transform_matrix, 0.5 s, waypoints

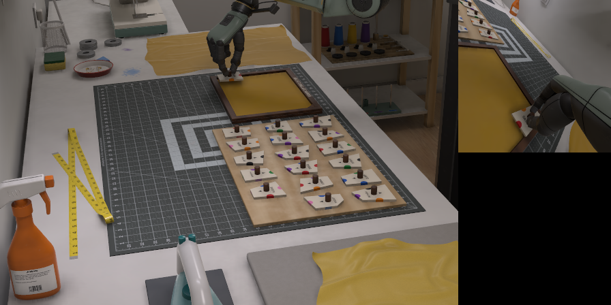R 379 -551 47, 0 0 -100, 99 -11 0, 0, tips 19 42 148, 22 69 150, 8 54 76, -14 51 67. Base. Camera 1790 1010 795, -60 -67 -44, -73 68 -5
matrix: 0.110 0.994 -0.001 0.379 0.994 -0.110 -0.003 -0.551 -0.003 -0.001 -1.000 0.047; gripper: 0.000; thumb: 0.019 0.042 0.148; index: 0.022 0.069 0.150; middle: 0.008 0.054 0.076; ring: -0.014 0.051 0.067
base: 0.000 0.000 0.000

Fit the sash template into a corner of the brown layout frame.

matrix: 0.123 0.992 -0.001 0.380 0.992 -0.123 -0.003 -0.551 -0.003 -0.001 -1.000 0.038; thumb: 0.021 0.050 0.146; index: 0.023 0.061 0.147; ring: -0.013 0.051 0.067
